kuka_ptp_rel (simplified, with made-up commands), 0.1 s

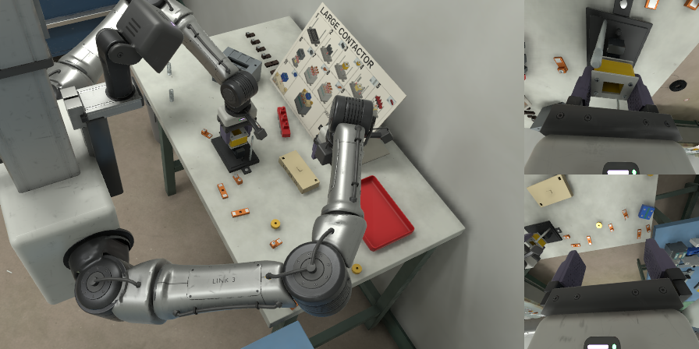R joints 114 34 -96 89 110 -98 56, 547 -168 303, 0 0 -100, 0 -100 0, 94. L joints 108 38 -120 111 98 -68 -21, 486 175 80, 0 0 -100, -100 -2 0, 53. Torso joints 231. Base. Camera 40 -660 1188, 33 49 -81, 89 -45 9

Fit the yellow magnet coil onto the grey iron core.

L: PTP_REL {A1 -0.31, A2 0.10, A3 -0.10, A4 0.12, A5 -0.47, A6 0.41, A7 0.19}
L: GRIP(43.9)
